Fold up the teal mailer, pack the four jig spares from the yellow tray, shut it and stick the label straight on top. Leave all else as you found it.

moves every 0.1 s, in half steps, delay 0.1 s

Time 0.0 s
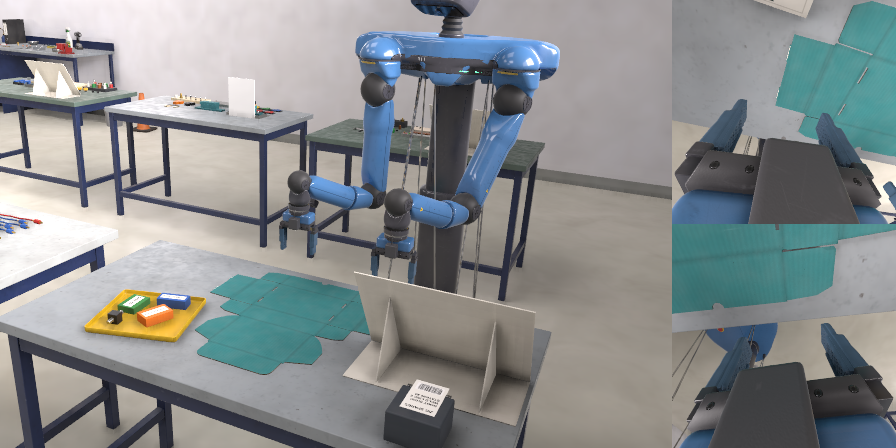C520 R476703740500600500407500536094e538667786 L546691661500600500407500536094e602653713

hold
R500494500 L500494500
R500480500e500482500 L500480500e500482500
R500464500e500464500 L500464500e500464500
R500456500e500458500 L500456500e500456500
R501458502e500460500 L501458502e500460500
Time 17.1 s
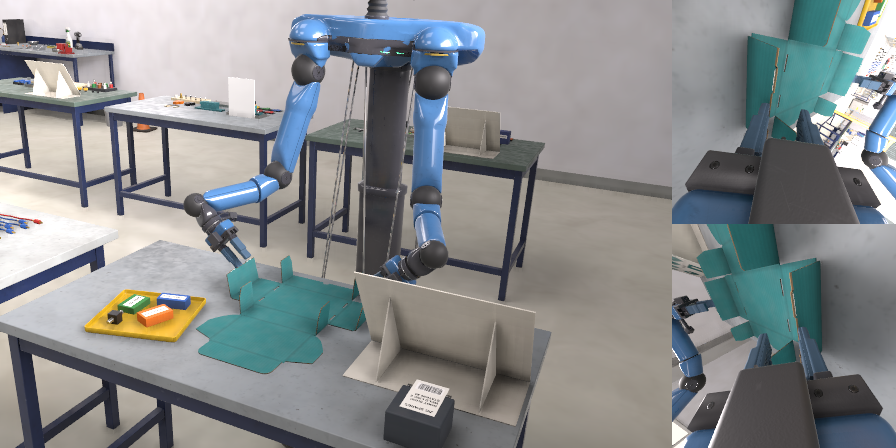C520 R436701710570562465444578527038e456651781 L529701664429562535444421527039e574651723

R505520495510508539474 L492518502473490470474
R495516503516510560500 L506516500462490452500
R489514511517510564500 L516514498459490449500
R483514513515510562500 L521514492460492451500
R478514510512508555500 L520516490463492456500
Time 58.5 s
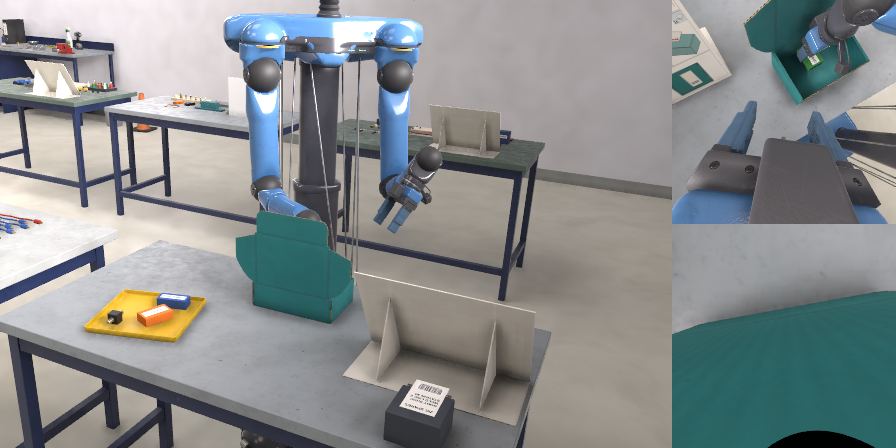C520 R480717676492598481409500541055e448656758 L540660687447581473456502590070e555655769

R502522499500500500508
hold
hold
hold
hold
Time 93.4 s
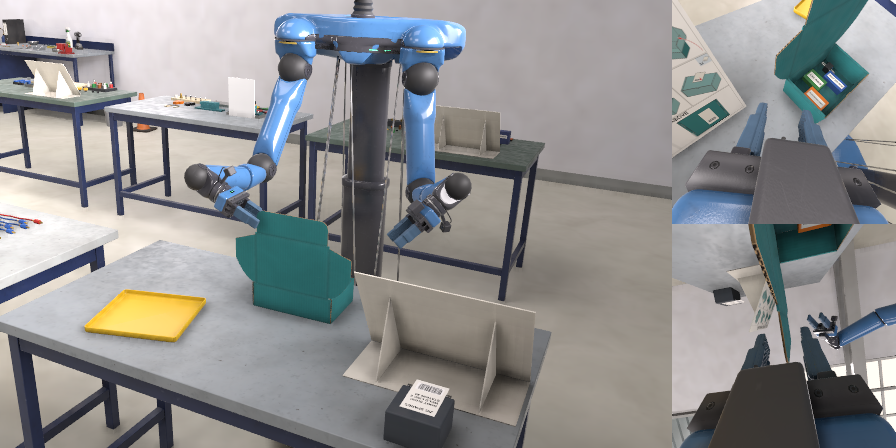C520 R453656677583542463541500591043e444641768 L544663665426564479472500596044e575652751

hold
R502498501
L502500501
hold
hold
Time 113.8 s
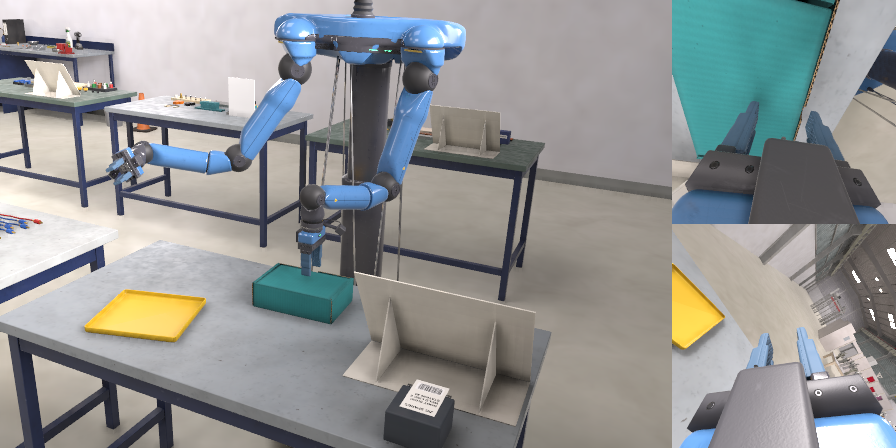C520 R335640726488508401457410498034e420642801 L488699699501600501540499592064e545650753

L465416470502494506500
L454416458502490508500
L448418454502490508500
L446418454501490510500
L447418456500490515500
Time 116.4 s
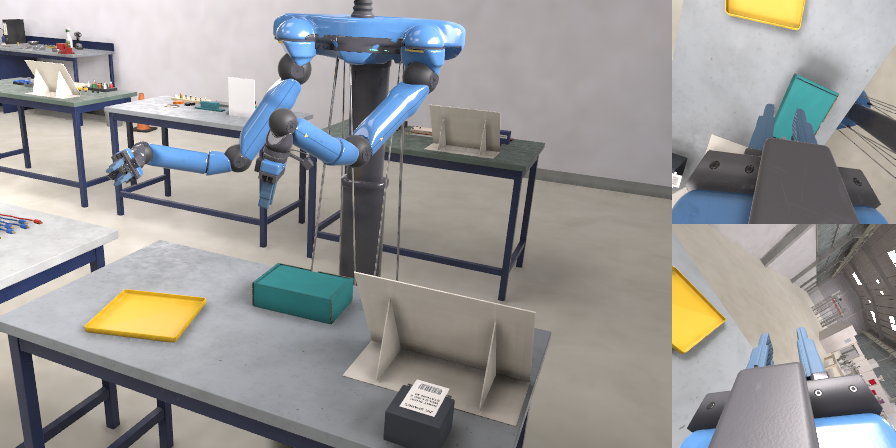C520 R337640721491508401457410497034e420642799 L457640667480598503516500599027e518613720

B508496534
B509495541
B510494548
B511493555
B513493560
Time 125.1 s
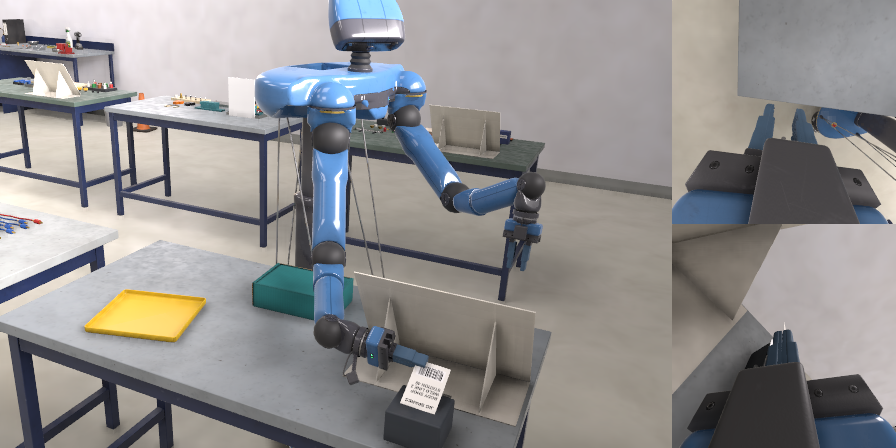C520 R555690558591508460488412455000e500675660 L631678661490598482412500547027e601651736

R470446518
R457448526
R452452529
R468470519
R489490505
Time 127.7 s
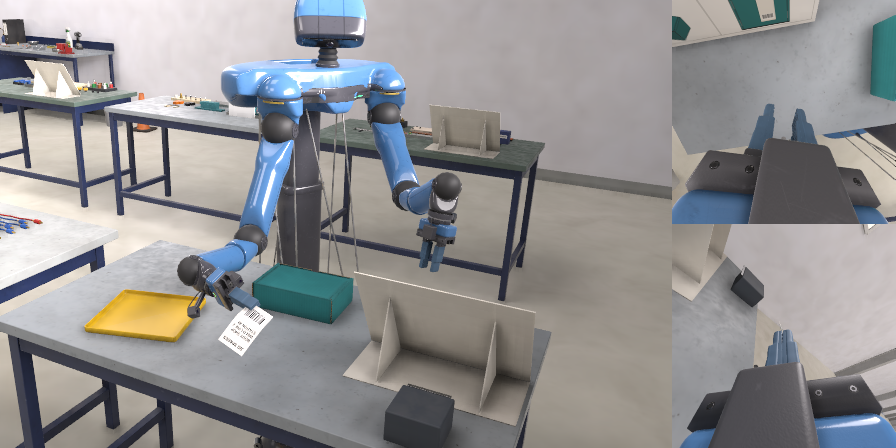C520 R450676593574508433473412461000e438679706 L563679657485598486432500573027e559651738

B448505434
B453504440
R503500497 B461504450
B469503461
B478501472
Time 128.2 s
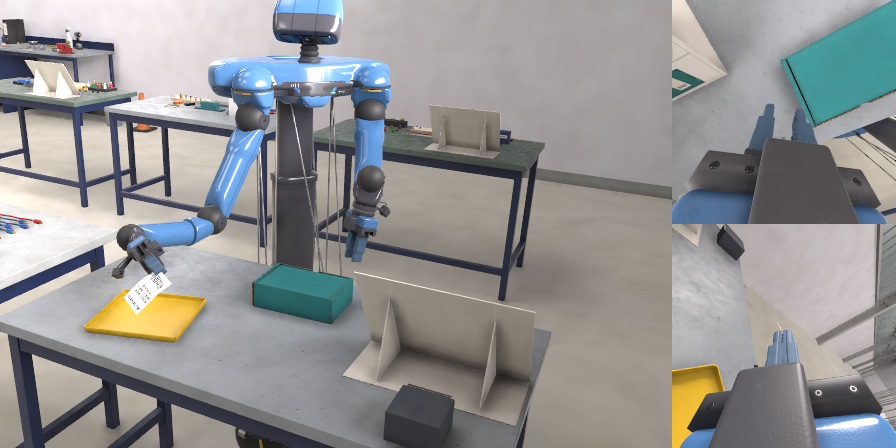C520 R392676631557507418465412468000e404679746 L517678668483598489450500586027e530651748

B489500485
hold
hold
hold
hold
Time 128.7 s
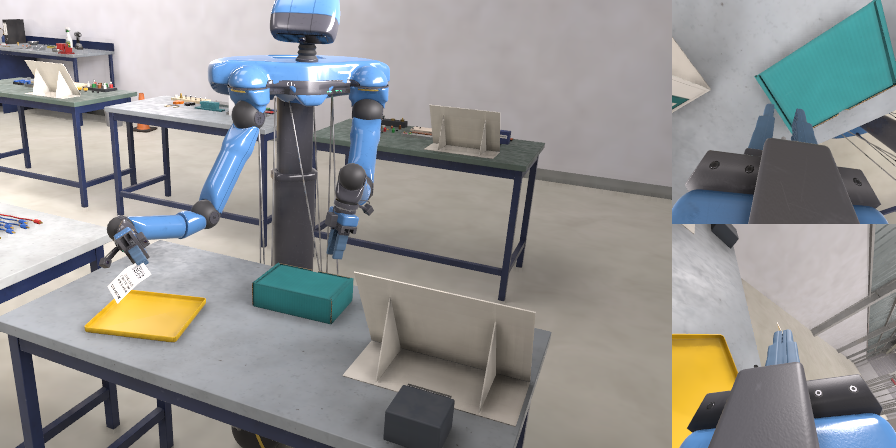C520 R377676644551507414463412471000e398679756 L504679672482598491456500590027e524652751

hold
hold
hold
hold
hold
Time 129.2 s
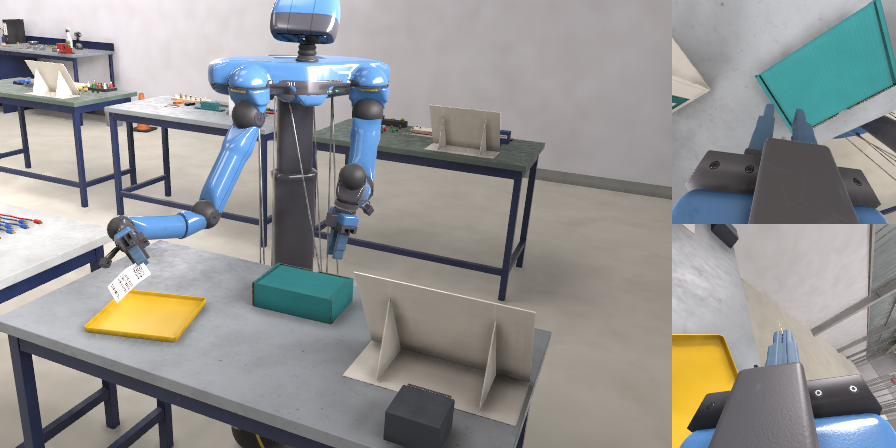C520 R377676645550507414463412471000e398679756 L504678673482598491456500590027e524651751

hold
hold
hold
hold
hold
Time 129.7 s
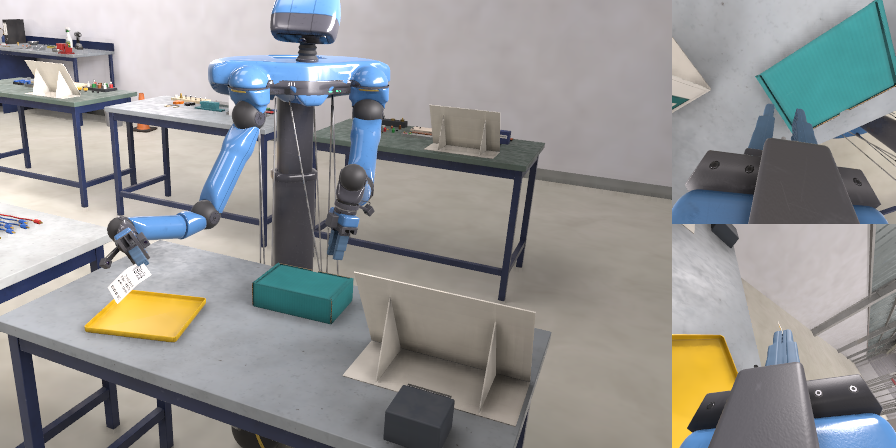C520 R377676644551507414463412471000e399679756 L505678672482598491456500590027e524651751

R546500525500490500500
R594502550498482499500
R609502560498480499500
R610498562498478499500
R609500560497476497500
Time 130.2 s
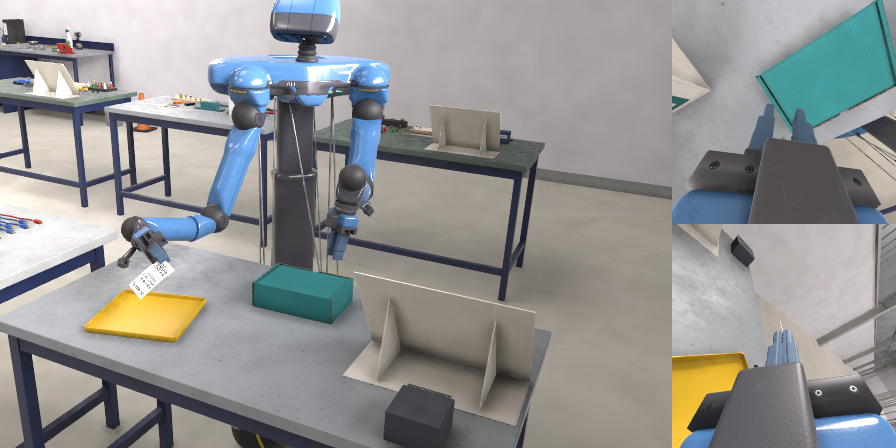C520 R393676653559507420465412467000e406685763 L505679672482598491456500590027e524651751

R607502559499476496500
R607502559498478499500
R607502560498478499500
R607502560498478499500
R607500560497476497500
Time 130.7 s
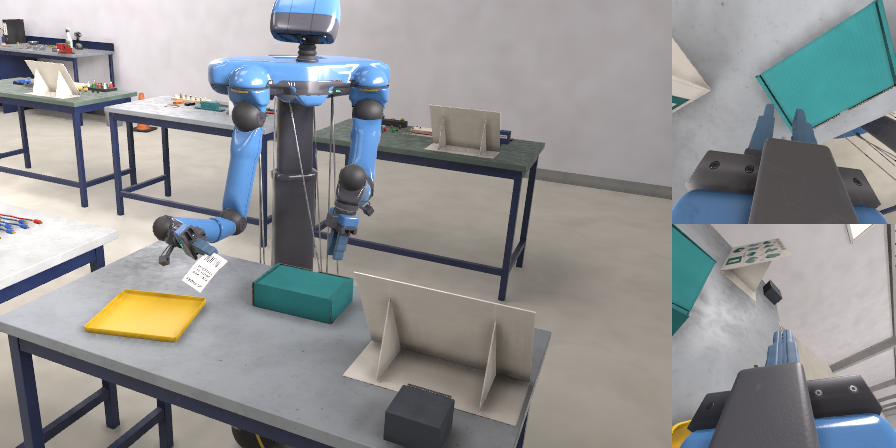C520 R423677670575504434471412462000e419692776 L505679672482598491456500590027e524651751

R607500560497476497500
R605502561499478498500
R605502561499478498500
R605502559498478499500
R597508553498480499500
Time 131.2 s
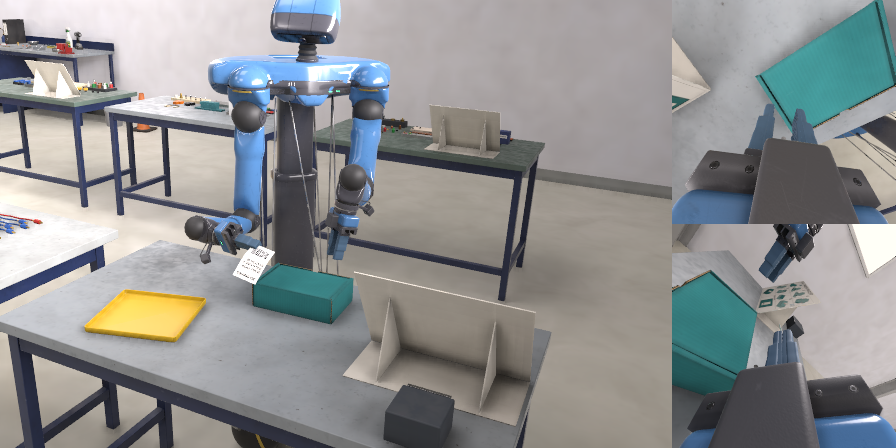C520 R453677687587502451478412458000e428694789 L505679672482598491456500590027e524651751

R586518541499484498500
R570530523499490498500
R553540506501496498500
R533536501511500495500
R516524504524500489500
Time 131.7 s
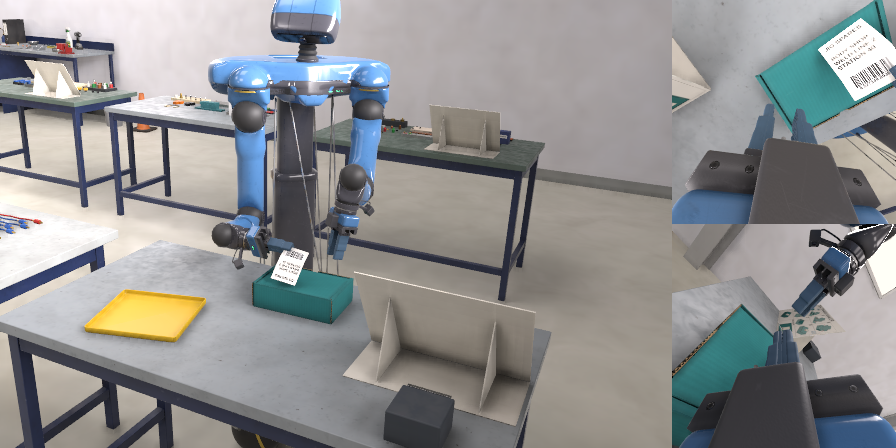C520 R475684696592500461481412456000e431694797 L505678672482598491456500590027e524651751

R505516505532500487500
R502510506534500487500
R502508506533500485500
R501506504531500485500
R501504502520500490500
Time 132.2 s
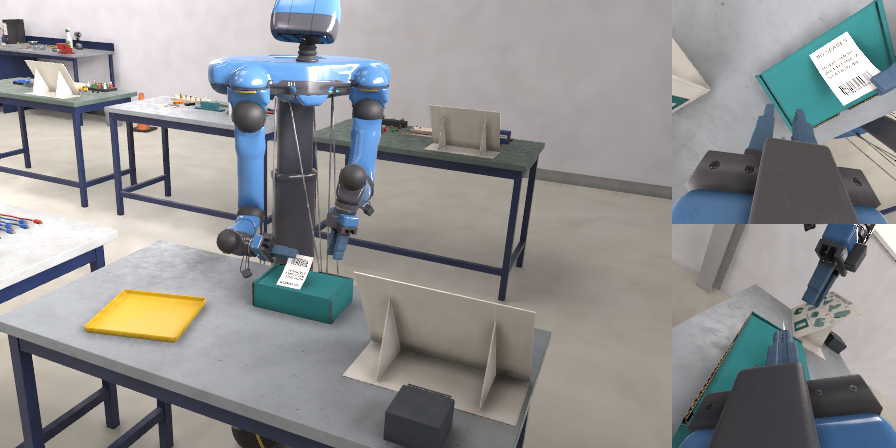C520 R477688697592500461473428436000e431694799 L505678672482598491456500590027e524651751

hold
R500500500
hold
L494502502500496500500
L460522506505478495500
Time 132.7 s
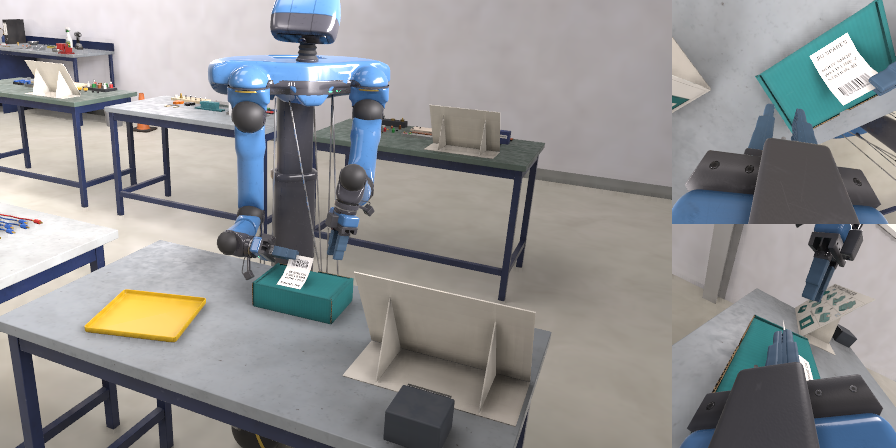C520 R477689697592500461469438427000e431694799 L505679672482598491456500590027e524651751

L423544512511458489500
L405552517513448486500
L403552517513448486500
L408552518511450487500
L419552515510454489500
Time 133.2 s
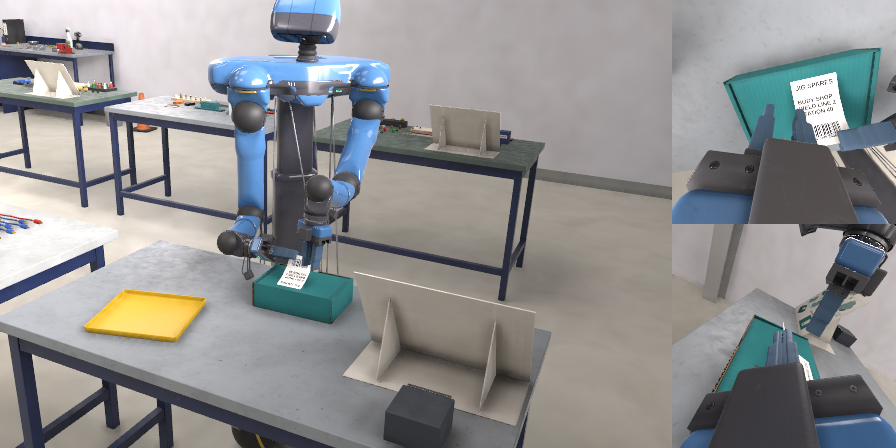C520 R477689697592500461469438428000e431694799 L485690675494600496426498567027e511649753

L449556510507472494500
L481554505501488498500
L498542501
L502528499
L502520499
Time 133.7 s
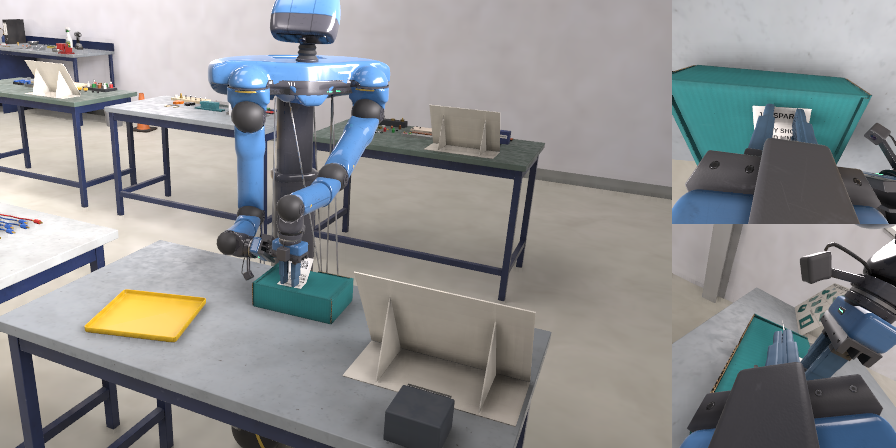C520 R477689697592500461469438428000e431694799 L473704678500600500412500548027e503643752

hold
hold
R499500498500500500500
hold
hold
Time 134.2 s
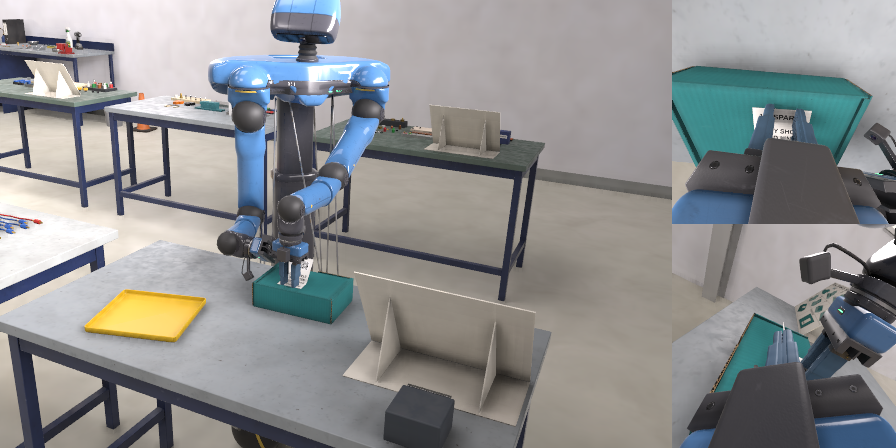C520 R477690697592500461469438428000e431694799 L473704678500600500412500548027e503643752

hold
hold
R499502496
hold
L502518499502500499500
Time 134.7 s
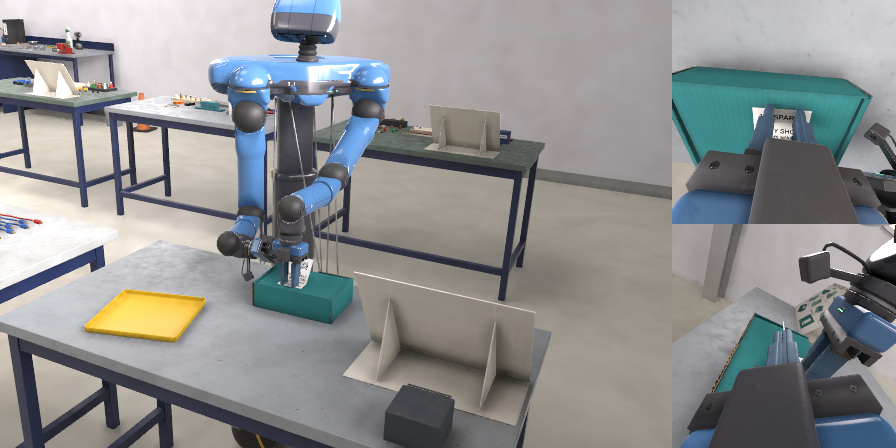C520 R477690697592500461469438428000e431694799 L473704678500600499412500548027e503643752

hold
R499500496500500500518
hold
hold
R501502498
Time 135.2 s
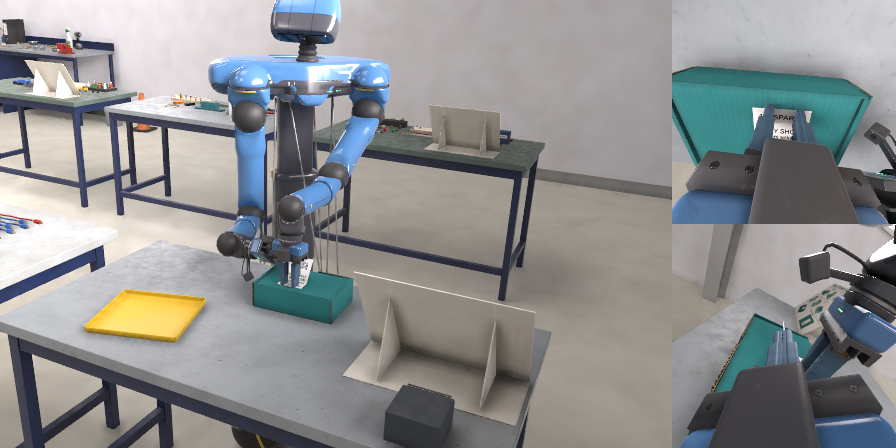C520 R477690697592500461469438428000e431694798 L473704678500600500412500548027e502643752

hold
hold
R501500502
R508494523
R514490544502500499512
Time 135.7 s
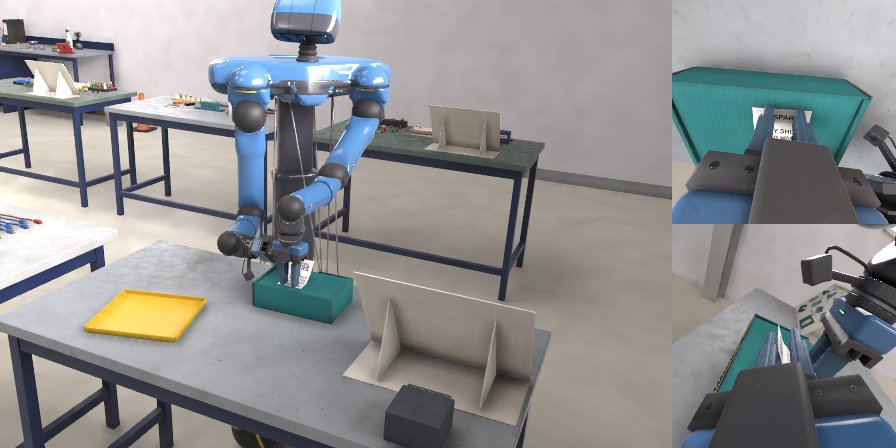C520 R477689698592500461469438428018e431694799 L473704678500600499412500548027e502643752

R490488548
R456488539498500501532
R426482518491500505500
R404476497483500507500
R395470480476498511500
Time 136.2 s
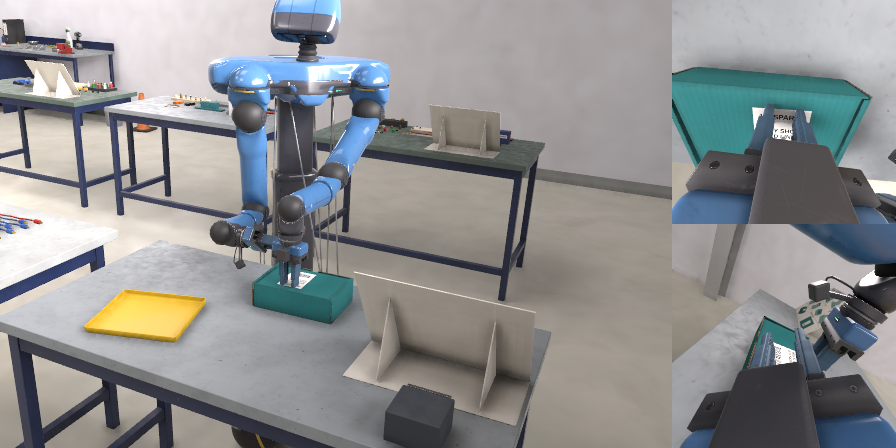C520 R467685708592500460470434431036e434693808 L473704677500600499412500548027e502643752

R393466473470498512500
R390464469468500513500
R397466470471500514500
R437480480484500508500
R478494489
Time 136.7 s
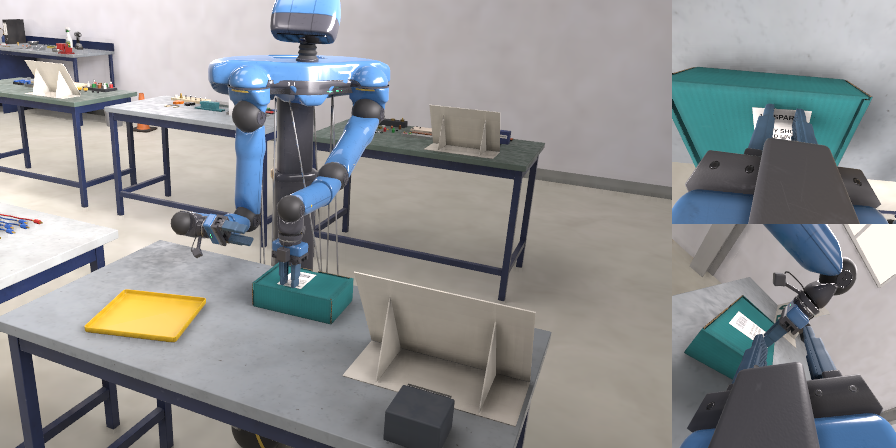C520 R441676702592500461479416449050e428694791 L473704677500600499412500548027e503643752

hold
hold
hold
hold
R498504494
R498506492
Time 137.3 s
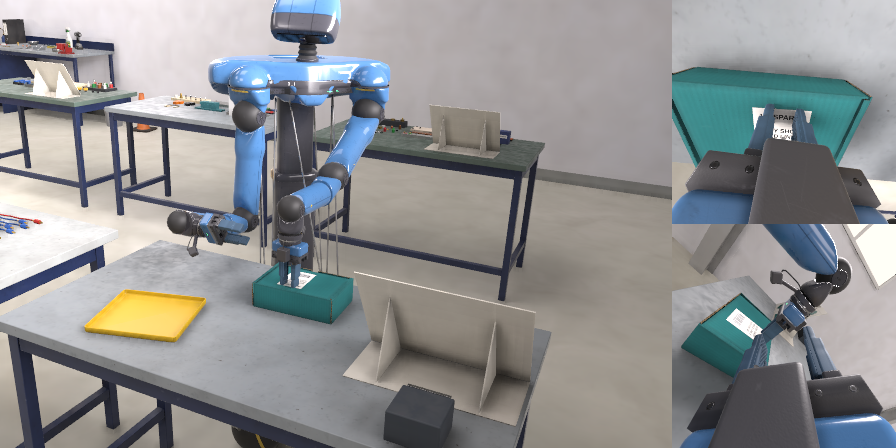C520 R438675702592500461479415451050e427694789 L473704677500600499412500548027e502643752

R498504492
hold
hold
L507500512
L514486527
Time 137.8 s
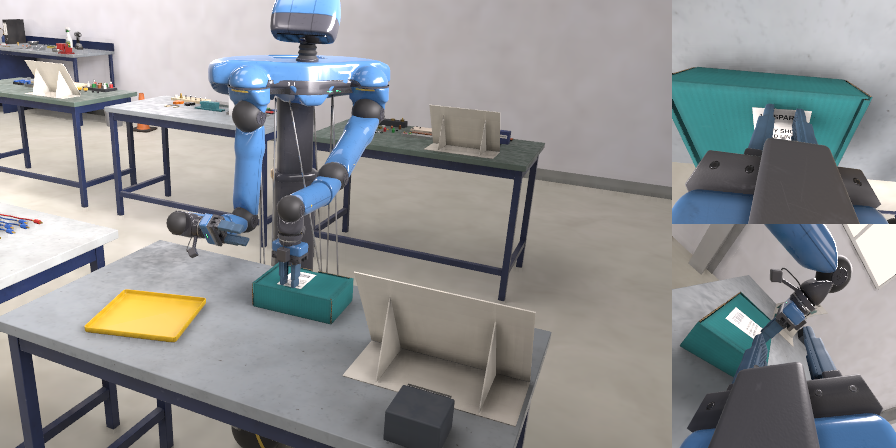C520 R438676701592500461479415451050e426694788 L473704678500600499412500548027e502643752

L520488542
R501498502498500501500 L525504555
L519518540
L508520516
L505498511
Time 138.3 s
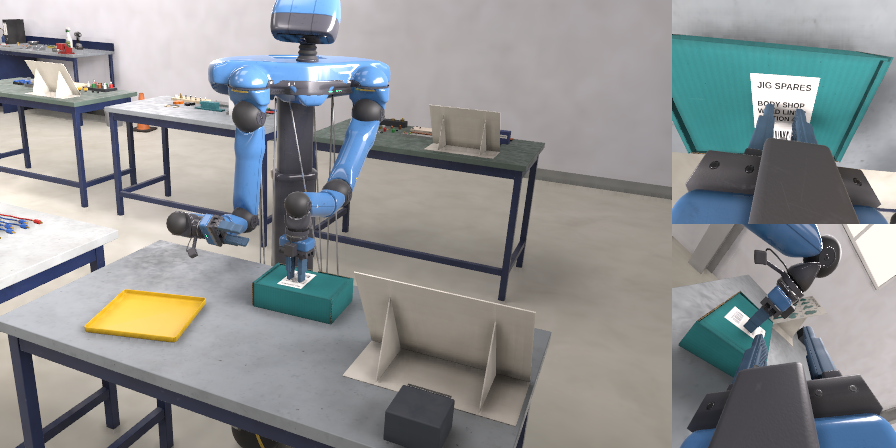C520 R438676701592500461480415452050e426694788 L477704688500600499412500548027e506659761

L510484522
L518486537500500500500
L524504550498500501500
L516520537
L506524513502500499500
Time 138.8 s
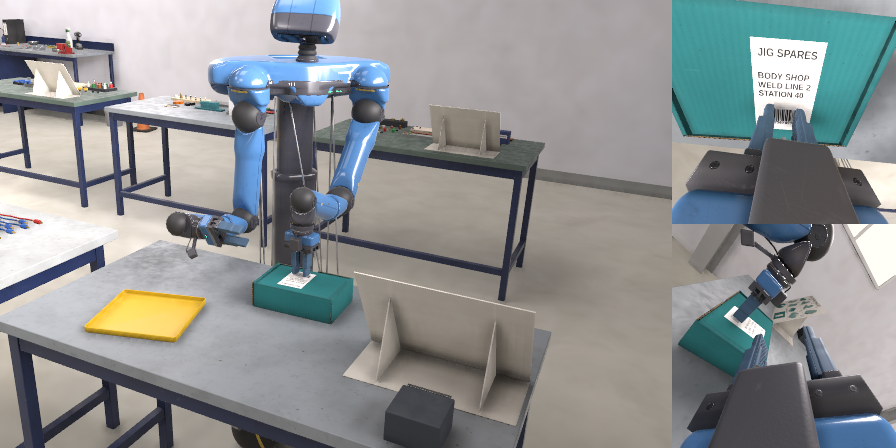C520 R438676700592500461479415451050e426694788 L481704696500600499412500548027e509667767

L500516500
hold
hold
hold
L504478499489502505533
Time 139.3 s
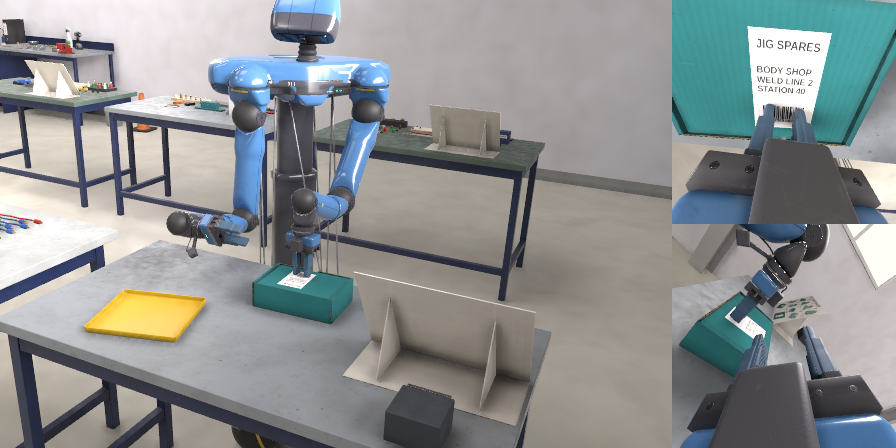C520 R438676701592500461479415452050e426694788 L481704697500600498412501548027e510669769

L514444496474506511500
L544432488471514514500
L576440484475524515500
L592446480477530514500
L595448477478530512500
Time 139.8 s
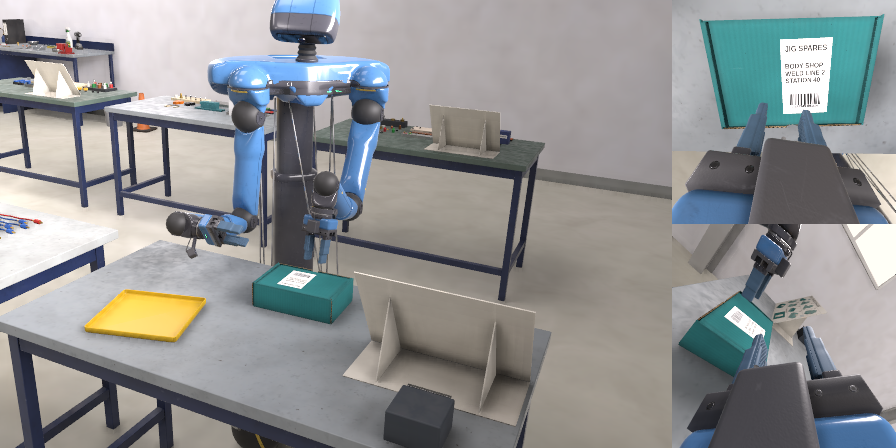C520 R437676700592500461479415451050e426694788 L490692695489597479418503557043e517675773

L593448477478530512500
L591448478478530512500
L592448480478528512500
L586450481480526511500
L553468490488516507500
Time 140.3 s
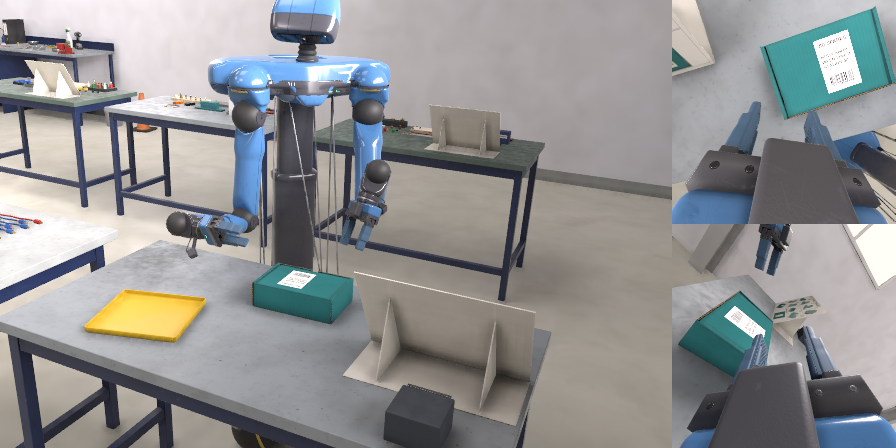C520 R437676700592500461479415451050e426694788 L519676688467588464439509579060e534675772

L518492497
hold
L496500499
hold
hold
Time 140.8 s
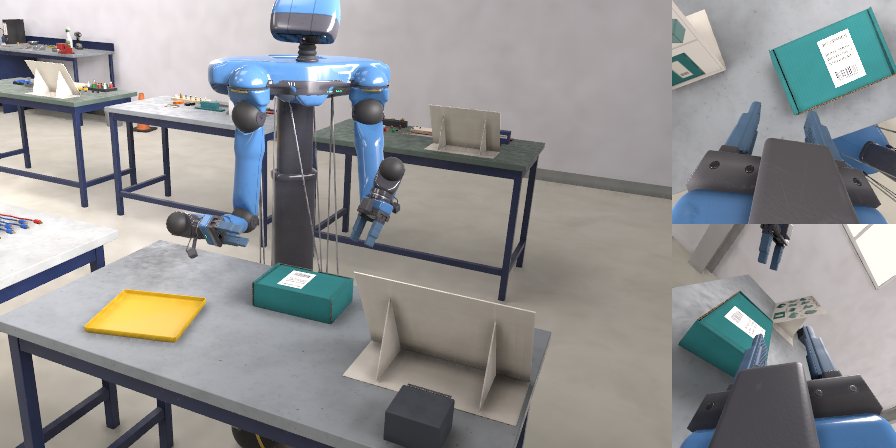C520 R437676700592500461479415451050e426694788 L524673687464586463443511581060e539674771

hold
hold
hold
hold
hold
hold
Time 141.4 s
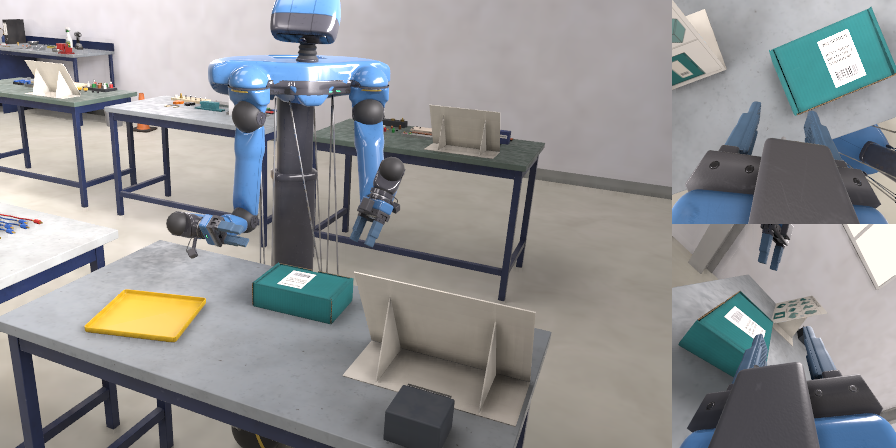C520 R438676700592500461479415451050e426694788 L524673687464586463443511581060e539674771

hold
hold
hold
hold
hold
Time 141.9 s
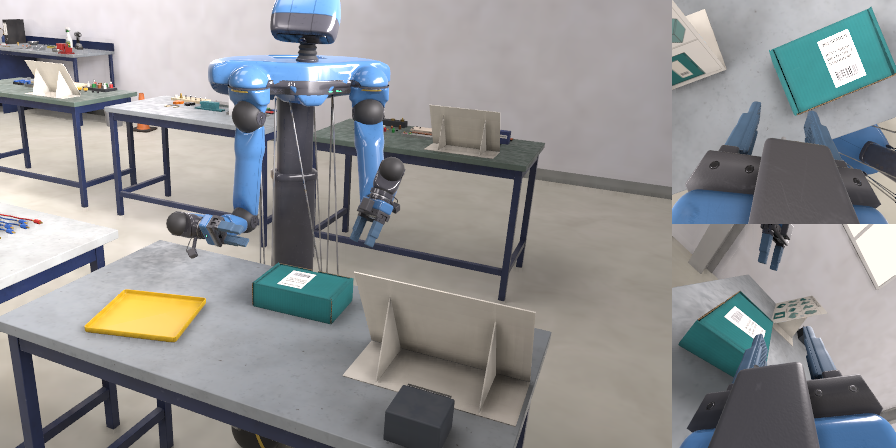C520 R438676700592500461479415451050e426694788 L524673687464586463443511581060e539674771

hold
hold
hold
hold
hold
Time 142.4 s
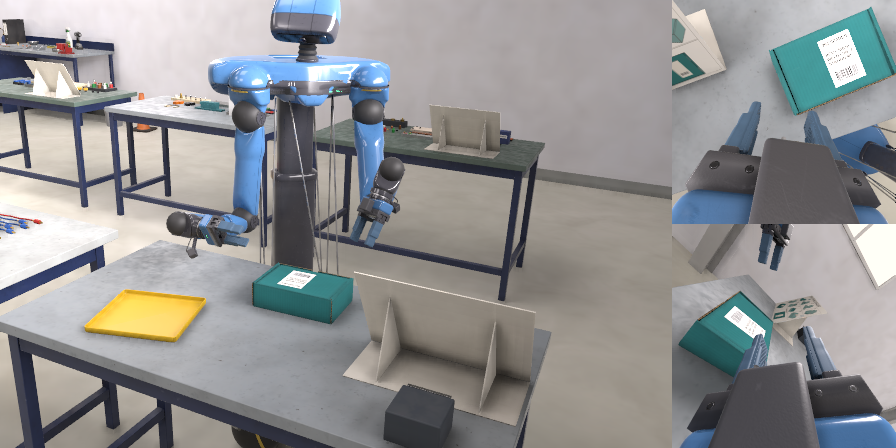C520 R438676700592500461479415451050e426694788 L524673687464586463443511581060e539674771

done
